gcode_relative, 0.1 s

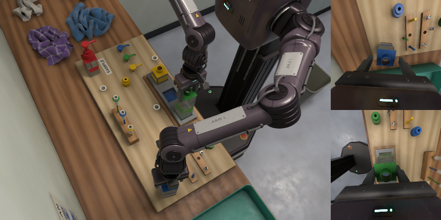R 366 97 182, 9 9 -99, 100 1 9, 55. L 592 344 148, 0 0 -100, -97 25 0, 76. Base. Camera 770 558 1168, -26 -40 -88, -86 50 3

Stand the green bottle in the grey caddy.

T1 G91 G1 X0.0 Y-0.5 Z-1.9 A-0.5 B0.6 C0.0 S50.0
T2 G91 G1 X0.2 Y-0.2 Z-6.4
